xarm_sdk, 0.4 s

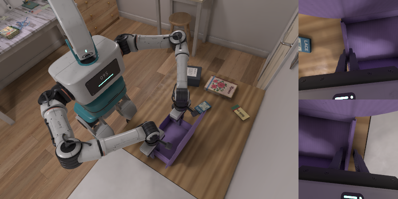R 492 -82 813, 0 0 -100, -1 -100 0, 36. L 497 143 809, -1 0 -100, -1 -100 0, 8. Base. Camera 739 -297 1728, -43 41 -81, 78 62 -10
right.set_servo_cartesian([491.8, -81.9, 813.4, -179.9, 0.0, -0.7])
right.set_gripper_position(239)
left.set_servo_cartesian([497.1, 143.1, 809.3, -179.8, 0.4, -0.6])
left.set_gripper_position(55)
base.move(0.0, 0.0, 0.0)

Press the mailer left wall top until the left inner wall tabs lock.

right.set_servo_cartesian([491.7, -80.7, 811.4, -180.8, 0.2, -0.7])
right.set_gripper_position(0)
left.set_servo_cartesian([497.8, 148.0, 811.9, -178.9, 0.0, -2.8])
left.set_gripper_position(204)
base.move(-0.1, 0.0, 0.0)
